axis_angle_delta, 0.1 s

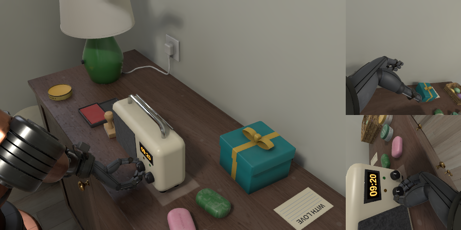R 437 -297 56, 100 -4 -1, -3 -67 -74, 21, tips 12 23 104, 18 57 105, 4 55 105, -10 52 102. L 586 -28 429, 7 -92 -38, -100 -8 1, 81, tips 13 10 103, 18 -89 104, 3 -89 105, -11 -90 102. Camera 140 -912 700, 45 68 -58, 83 -56 -2

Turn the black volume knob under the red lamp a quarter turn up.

right position: 0.0 -0.1 0.0; rotation: 1.00 -0.05 -0.05 10.6; gripper: 0.6; thumb: 0.1 1.0 -0.2; index: 0.0 -0.7 -0.1; middle: 0.0 -0.1 0.0; ring: 0.0 0.0 0.0
left position: 0.0 0.0 0.0
